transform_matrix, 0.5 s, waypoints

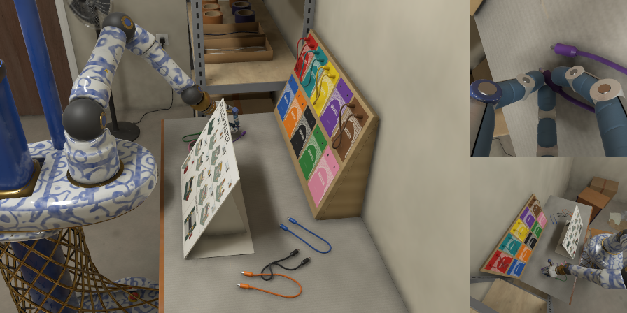R 506 398 33, 61 31 -73, -65 -33 -68, 8, tips 0 -14 147, 14 4 148, -7 2 146. Base. Camera 330 -1131 963, 10 81 -57, 99 -12 -1
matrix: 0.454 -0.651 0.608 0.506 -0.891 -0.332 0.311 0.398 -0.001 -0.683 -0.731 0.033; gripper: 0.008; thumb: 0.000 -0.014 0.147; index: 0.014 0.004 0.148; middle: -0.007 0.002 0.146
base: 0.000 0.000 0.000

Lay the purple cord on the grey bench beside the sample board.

matrix: 0.456 -0.651 0.607 0.506 -0.890 -0.334 0.311 0.398 0.000 -0.682 -0.732 0.044; gripper: 0.000; thumb: 0.000 -0.013 0.147; index: 0.001 0.003 0.143; middle: 0.006 0.000 0.140
